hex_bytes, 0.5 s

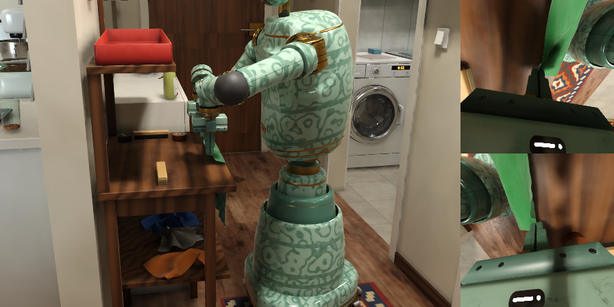R -101 498 1746, 0 100 -2, -98 0 -19, 2. L -66 498 1529, 0 100 1, 98 0 18, 2. Base. Camera 1324, 0 31 95, 100 0 0

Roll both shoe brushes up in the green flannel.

800800800800800800FFF800800800800800800FFF8717ED801
